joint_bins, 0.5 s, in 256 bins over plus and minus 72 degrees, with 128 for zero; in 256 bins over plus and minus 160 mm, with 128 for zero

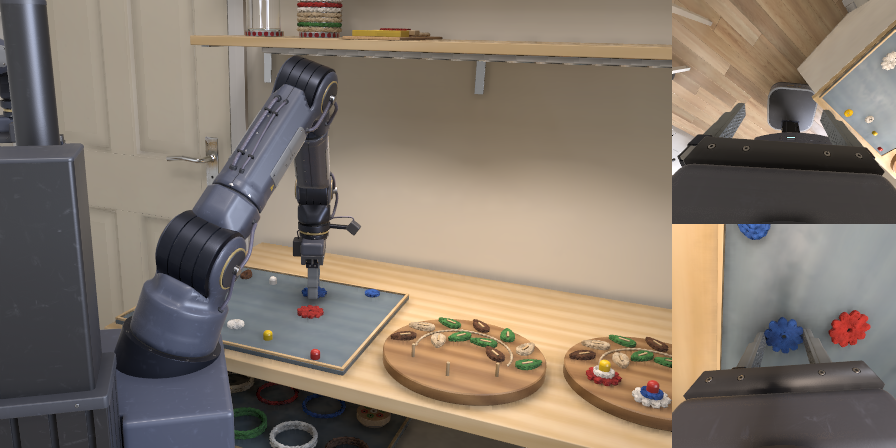R joints 34 31 1 98 -26 43 90, 409 -451 28, 0 0 -100, -96 27 0, 54. L joints -31 19 -7 88 -16 81 28, 432 111 291, 0 0 -100, 0 -100 0, 110. Torso joints 491. Base. Camera -940 -178 582, 93 -22 -28, -23 -97 2

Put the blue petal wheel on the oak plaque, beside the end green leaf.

144 105 128 138 136 134 100 114 128 128 128 128 128 128 128 255 128 128 128 128
